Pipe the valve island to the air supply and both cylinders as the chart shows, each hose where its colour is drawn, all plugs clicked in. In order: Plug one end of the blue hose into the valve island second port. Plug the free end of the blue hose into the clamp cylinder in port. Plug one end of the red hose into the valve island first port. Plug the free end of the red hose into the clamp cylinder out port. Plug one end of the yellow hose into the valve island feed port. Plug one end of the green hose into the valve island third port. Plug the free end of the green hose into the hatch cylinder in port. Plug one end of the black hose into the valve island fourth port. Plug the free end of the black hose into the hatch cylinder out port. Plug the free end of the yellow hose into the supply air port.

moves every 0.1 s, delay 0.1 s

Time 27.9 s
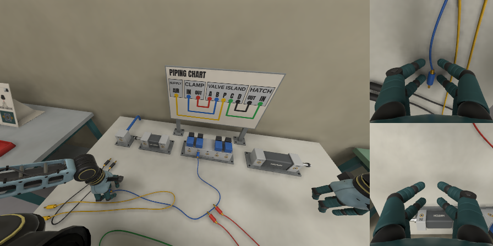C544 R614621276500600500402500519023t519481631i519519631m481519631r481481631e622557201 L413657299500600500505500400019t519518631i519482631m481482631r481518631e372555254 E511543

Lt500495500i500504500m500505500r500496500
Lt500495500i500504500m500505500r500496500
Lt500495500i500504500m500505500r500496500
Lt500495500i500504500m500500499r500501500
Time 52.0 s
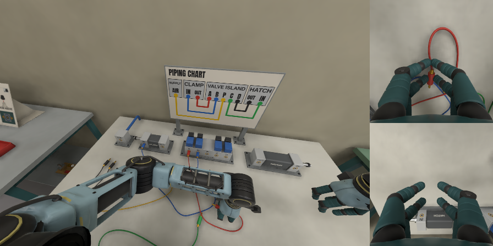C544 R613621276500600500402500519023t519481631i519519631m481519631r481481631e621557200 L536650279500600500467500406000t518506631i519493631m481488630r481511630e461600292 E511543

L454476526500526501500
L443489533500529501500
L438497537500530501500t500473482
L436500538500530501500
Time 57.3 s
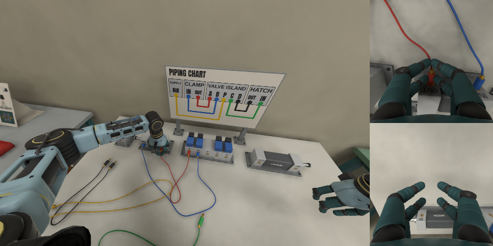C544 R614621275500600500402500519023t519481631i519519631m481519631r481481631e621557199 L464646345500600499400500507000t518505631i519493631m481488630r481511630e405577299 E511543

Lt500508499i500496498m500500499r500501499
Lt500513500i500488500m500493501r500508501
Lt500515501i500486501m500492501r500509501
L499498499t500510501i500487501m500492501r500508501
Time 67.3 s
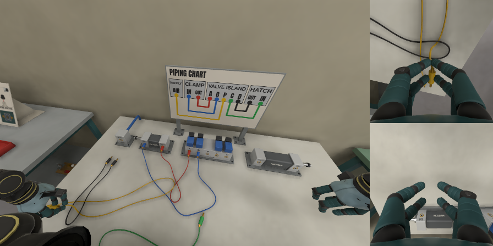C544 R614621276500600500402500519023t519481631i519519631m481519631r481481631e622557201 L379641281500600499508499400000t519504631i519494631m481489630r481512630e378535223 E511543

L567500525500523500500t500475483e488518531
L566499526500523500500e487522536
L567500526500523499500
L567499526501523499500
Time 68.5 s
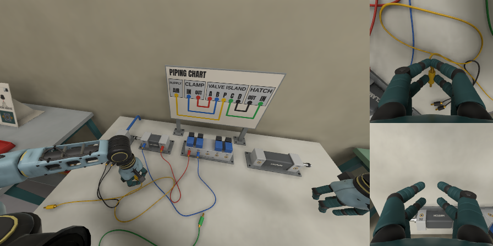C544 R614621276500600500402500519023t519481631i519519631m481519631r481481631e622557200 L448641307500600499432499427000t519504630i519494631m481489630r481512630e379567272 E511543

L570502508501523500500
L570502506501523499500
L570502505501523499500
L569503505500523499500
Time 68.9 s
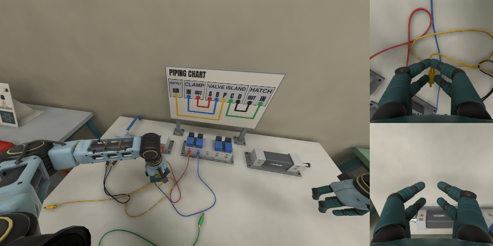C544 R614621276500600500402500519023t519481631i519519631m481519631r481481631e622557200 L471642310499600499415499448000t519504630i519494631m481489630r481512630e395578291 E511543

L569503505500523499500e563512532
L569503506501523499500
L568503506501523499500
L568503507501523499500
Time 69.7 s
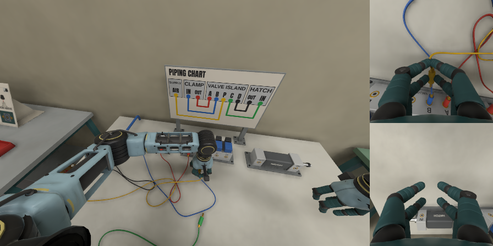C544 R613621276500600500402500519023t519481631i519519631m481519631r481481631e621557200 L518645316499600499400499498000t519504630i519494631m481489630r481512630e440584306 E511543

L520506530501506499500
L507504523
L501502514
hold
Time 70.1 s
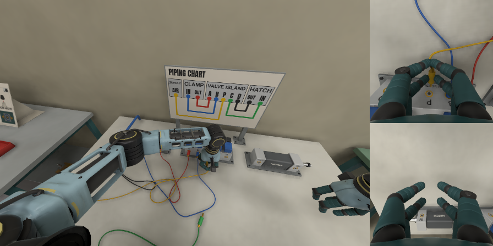C544 R613621276500600500402500519023t519481631i519519631m481519631r481481631e621557200 L526647325499600499400499506000t519504630i519494631m481489630r481512630e452583305 E511543

hold
hold
hold
hold
hold
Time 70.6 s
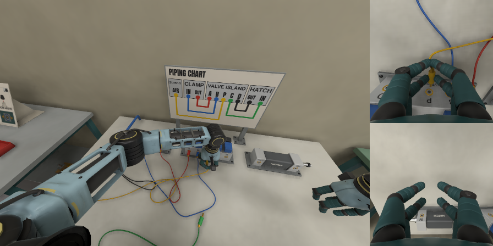C544 R613621276500600500402500519023t519481631i519519631m481519631r481481631e621557200 L526647326500600500400500506000t519504630i519494631m481489630r481512630e452583305 E511543

L498500500
hold
hold
L498499499
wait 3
L499499502499502500500
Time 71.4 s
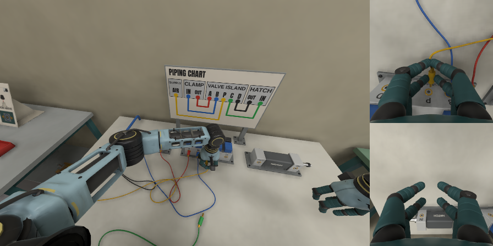C544 R613621276500600500402500519023t519481631i519519631m481519631r481481631e621557200 L525647326500600500400500506000t519504630i519494631m481489630r481512630e452583305 E511543

L499499506499505500500
L500498508499506500500
L500498509500505500500
L500499507
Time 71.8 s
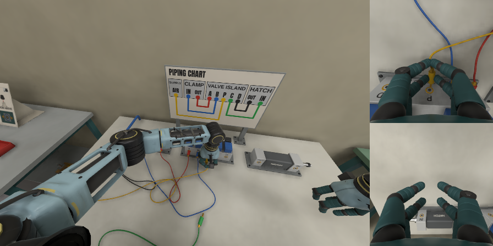C544 R613621276500600500402500519023t519481631i519519631m481519631r481481631e621557200 L526647328499600499401500511000t519504630i519494631m481489630r481512630e453582305 E511543

L499499506
L499499504
L500499504
L500499505
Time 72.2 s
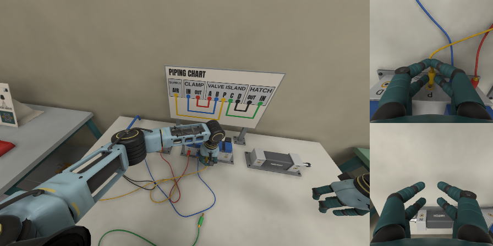C544 R613621276500600500402500519023t519481631i519519631m481519631r481481631e621557200 L526646330499600499401499512000t519504630i519494631m481489630r481512630e454582305 E511543

L501500506
L500500508
L500500510
L500499511
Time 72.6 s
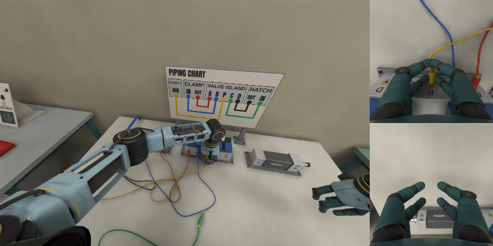C544 R613621276500600500402500519023t519481631i519519631m481519631r481481631e621557200 L526646333499600499401499512000t519504630i519494631m481489630r481512630e456582306 E511543

L501499511
L500500510
L500500508
L499500502
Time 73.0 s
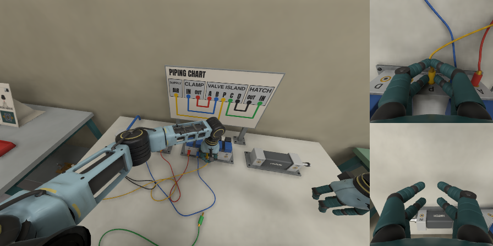C544 R613621276500600500402500519023t519481631i519519631m481519631r481481631e621557201 L527646335499600498401499512000t519504630i519494631m481489630r481512630e458581306 E511543

L498500499
L498500498
L498500497
L498499497
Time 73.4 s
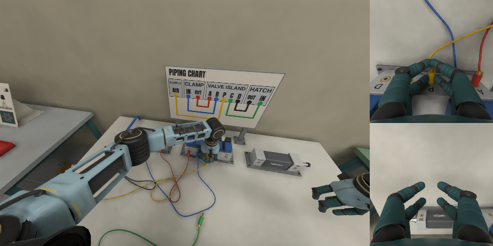C544 R613621276500600500402500519023t519481631i519519631m481519631r481481631e621557200 L527646334499600499401499512000t519504630i519494631m481489630r481512630e457581305 E511543

Le499497501
hold
hold
hold
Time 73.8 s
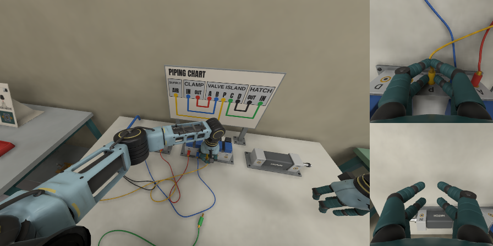C544 R613621275500600500402500519023t519481631i519519631m481519631r481481631e621557199 L527646333499600499401499512000t519504630i519494631m481489630r481512630e456581305 E511543

hold
Lt500478486i500533476m500533479r500467479
L499500499t500492494i500517489m500518490r500482490
Lt500509500i500495499m500499499r500500499
Lt500515501i500487500m500492501r500507501
Lt500515501i500486501m500491501r500508501
L499497499t500509501i500488501m500492501r500507501
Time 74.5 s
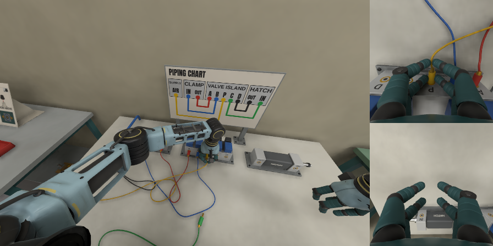C544 R613621275500600500402500519023t519481631i519519631m481519631r481481631e621557200 L527647334499600499401499512006t519512630i519489630m481486630r481515630e457581305 E511543

L499488498t500503500i500495500m500497500r500503500
L495476496t500499500i500499500
L480468493i500501500m500501500r500499500
L462466490500501500500
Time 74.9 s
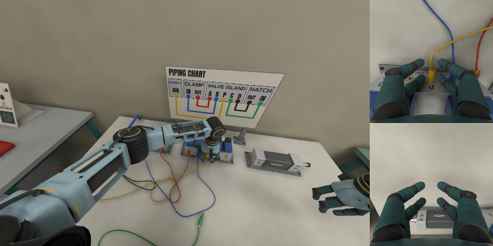C544 R613621275500600500402500519023t519481631i519519631m481519631r481481631e621557200 L527643333499600499401500512025t519520631i519479631m481480631r481520631e455579306 E511543

L443472489i500501500
L430480489e431494502
L423487489499501501500e427494495
L421490488499501501500e426492488
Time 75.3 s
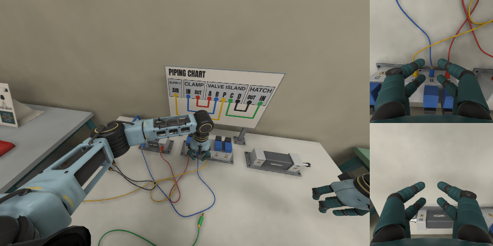C544 R613621276500600500402500519023t519481631i519519631m481519631r481481631e621557200 L511633330500600500401500513023t519520631i519480631m481480631r481519631e437577309 E511543

L421491488499502501500e428492481
L421491488e430488475
L421491488
L421491488499501501500
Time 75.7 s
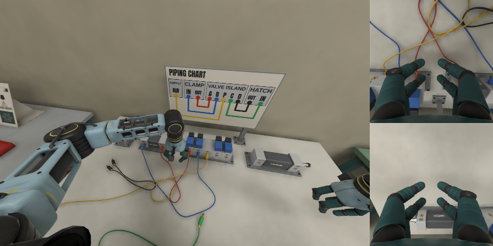C544 R614621275500600500402500519023t519481631i519519631m481519631r481481631e621557200 L485630327500600501401500515023t519520631i519480631m481480631r481519631e411574303 E511543

L421491487
L421491487499502501500
L421491488
L421491488
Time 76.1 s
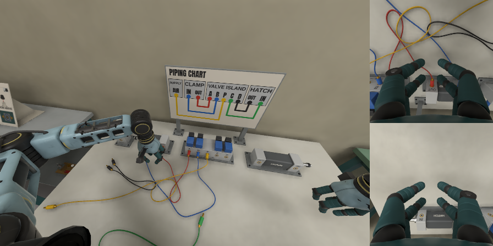C544 R614621276500600500402500519023t519481631i519519631m481519631r481481631e622557200 L458627323500600501401500516023t519520631i519480631m481480631r481519631e390569288 E511543

L421491488499501501500
L422491488
L426491488500502501500
L431492489
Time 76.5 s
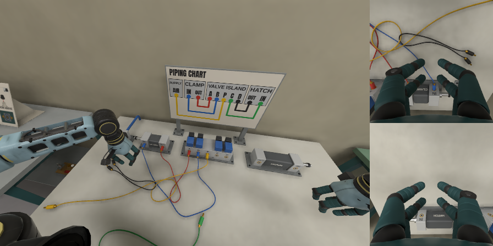C544 R614621276500600500402500519023t519481631i519519631m481519631r481481631e622557200 L432624320500600500402500517023t519520631i519480631m481480631r481519631e376560268 E511543

L442493491
L455494493
L472496495
L485498497
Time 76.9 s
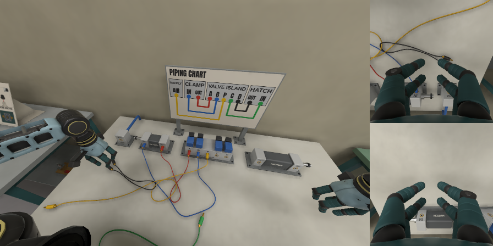C544 R614621276500600500402500519023t519481631i519519631m481519631r481481631e622557201 L411622317500600500402500519023t519520631i519480631m481480631r481519631e372553252 E511543

hold
hold
hold
hold
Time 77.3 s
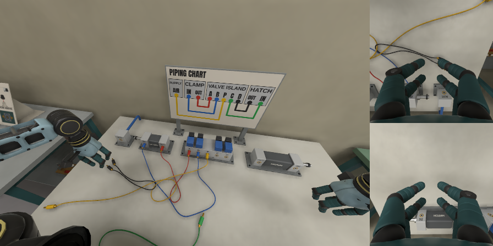C544 R614621276500600500402500519023t519481631i519519631m481519631r481481631e622557200 L407621316500600500402500519023t519520631i519480631m481480631r481519631e372552250 E511543

hold
hold
hold
L501499499
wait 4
R495501501501498501500
R483503507502495506500
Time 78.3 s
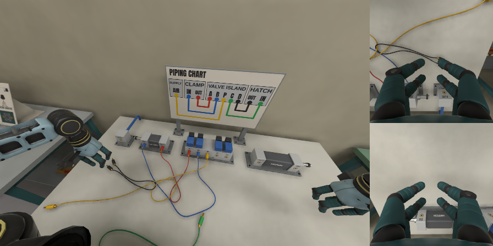C544 R614621276500600500402500519023t519481631i519519631m481519631r481481631e622557200 L408621316499600500402499519023t519520631i519480631m481480631r481519631e372552250 E511543

R463506515504491512500
R440508522507486520500
R415508526509482528500
R392504527511480536500
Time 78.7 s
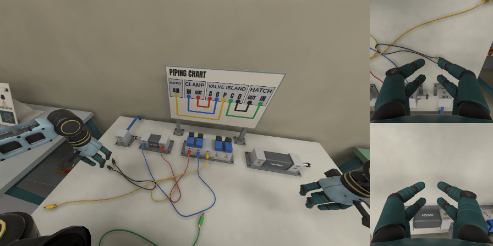C544 R603623281488599503401488510023t519480631i519519631m481519631r481481631e623557204 L408621316499600500402499519023t519520631i519480631m481480631r481519631e372552250 E511543

R373495524512481544500
R359484517511484550500
R353471511509490555500e499515554
R356461507505499557500e494520557
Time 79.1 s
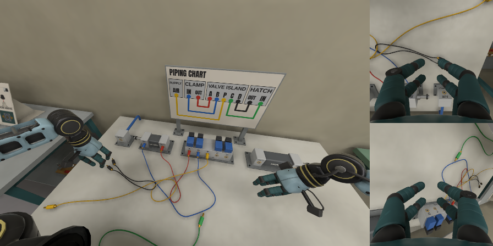C544 R562622290444583507418446485023t519480631i519519631m481519631r481481631e625560218 L408621316499600500402499519023t519520631i519480631m481480631r481519631e372552250 E511543

R368455507500509554500e488522560 Le499503500
R387457512494519547500e483525558 L500500498
R409466520488527535500e478528554
R431482527484533522500e474529549
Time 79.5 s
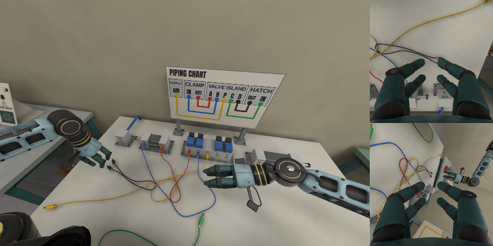C544 R514607293407535512464408486023t519480631i519519631m481519631r481481631e622566239 L408621316499600500402499519023t519520631i519480631m481480631r481519631e372553250 E511543

R451498530481536509500e472528543
R468516527478535496500e472526537
R483531517476532485500e471522533
R494541501474526475500e470519530
